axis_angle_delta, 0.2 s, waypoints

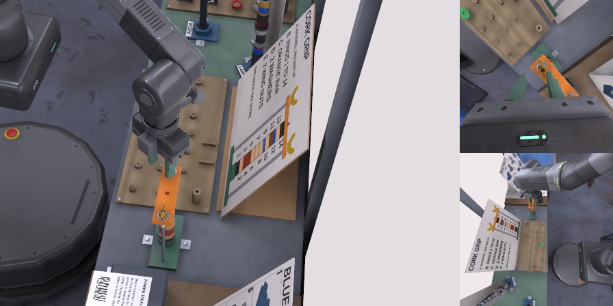R 540 -328 207, 1 1 -100, 84 -54 1, 38. Base. Camera 752 -1186 1402, -6 61 -79, 98 18 7

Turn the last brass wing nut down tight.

position: -1.8 0.3 0.0; rotation: -0.07 0.04 1.00 5.5; gripper: 3.8
base: 0.0 0.0 0.0
